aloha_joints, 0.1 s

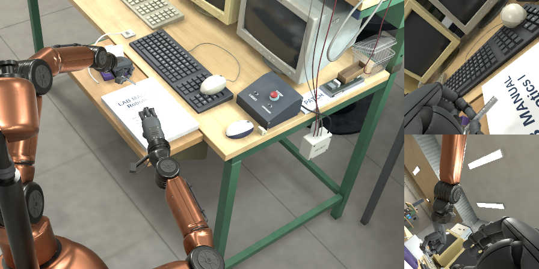R joints 15 102 78 92 -17 -7 -93, 485 300 123, 29 83 -48, 11 46 88, 24, tips 12 21 105, 18 58 105, 3 58 105, -10 58 102. L joints 44 36 12 74 -11 16 -17, 573 542 67, 16 3 -99, -94 -32 -16, 0, tips 14 -31 89, 16 -45 91, 6 -38 53, -8 -36 47. Torso joints 98. Camera -230 -808 1399, 46 54 -71, 80 -59 8
[0.761, 0.623, 0.214, 1.295, -0.197, 0.285, -0.304, 0.00, 0.014, -0.031, 0.089, 0.016, -0.045, 0.091, 0.006, -0.038, 0.053, -0.008, -0.036, 0.047, 0.263, 1.781, 1.363, 1.605, -0.302, -0.127, -1.617, 0.29, 0.012, 0.021, 0.105, 0.018, 0.058, 0.105, 0.003, 0.058, 0.105, -0.010, 0.058, 0.102, 0.098]

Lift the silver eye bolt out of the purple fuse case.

[0.968, 0.625, 0.494, 1.353, -0.129, 0.330, -0.522, 0.00, 0.017, -0.044, 0.082, 0.019, -0.033, 0.084, 0.006, -0.038, 0.053, -0.008, -0.036, 0.047, 0.206, 1.961, 1.524, 1.421, -0.400, 0.060, -1.668, 0.30, 0.013, 0.021, 0.105, 0.018, 0.057, 0.106, 0.003, 0.057, 0.105, -0.010, 0.058, 0.102, 0.098]
